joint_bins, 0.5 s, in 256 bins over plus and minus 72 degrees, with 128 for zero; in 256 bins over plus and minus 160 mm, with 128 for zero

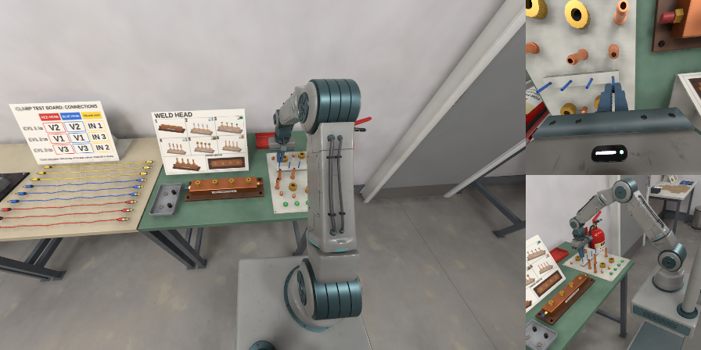R joints -1 37 4 94 -3 49 5, 605 38 78, 0 0 -100, -2 100 0, 5. Torso joints 496. Base. Head -2 50. Camera 1 147 678, 65 -3 -76, -4 -100 0

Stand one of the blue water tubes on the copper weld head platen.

114 120 129 129 128 135 143 0 128 128 128 128 128 128
